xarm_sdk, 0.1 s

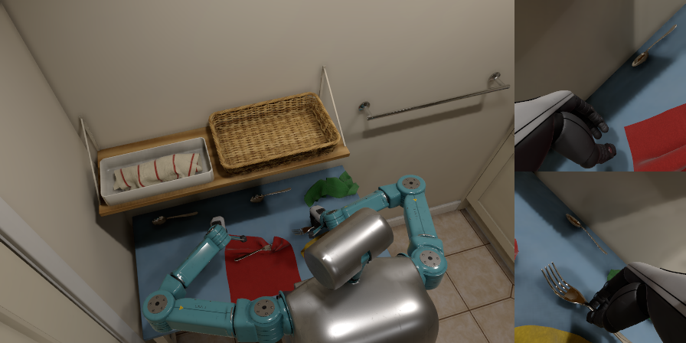R 467 -74 46, 0 0 -100, 100 -2 0, 2, tips 15 37 125, 21 54 126, 4 55 125. L 526 289 68, 4 0 -100, -100 4 -4, 19, tips 15 -30 124, 21 -64 125, 4 -64 125. Base. Camera -212 324 1386, 59 -15 -79, -29 -96 -3
right.set_servo_cartesian([467.1, -74.4, 45.8, -179.9, 0.0, 88.6])
right.set_gripper_position(21)
right.move_thumb(15.3, 37.2, 124.6)
right.move_index(21.3, 53.6, 126.2)
right.move_middle(4.0, 55.5, 125.4)
left.set_servo_cartesian([525.7, 289.0, 68.2, -177.7, -0.2, -92.4])
left.set_gripper_position(172)
left.move_thumb(15.4, -29.8, 124.2)
left.move_index(20.7, -64.1, 125.0)
left.move_middle(3.9, -64.3, 125.5)
base.move(0.0, 0.0, 0.0)

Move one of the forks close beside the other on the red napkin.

right.set_servo_cartesian([466.0, -73.3, 60.7, -179.9, 0.0, 88.6])
right.set_gripper_position(0)
right.move_thumb(16.8, 51.0, 119.9)
right.move_index(20.2, 42.8, 122.1)
right.move_middle(4.4, 52.1, 124.1)
left.set_servo_cartesian([524.7, 289.8, 68.2, -177.7, -0.1, -92.3])
left.set_gripper_position(174)
left.move_thumb(14.7, -30.2, 124.2)
left.move_index(20.6, -63.4, 125.0)
left.move_middle(4.0, -63.6, 125.4)
base.move(-0.1, 0.0, 0.0)
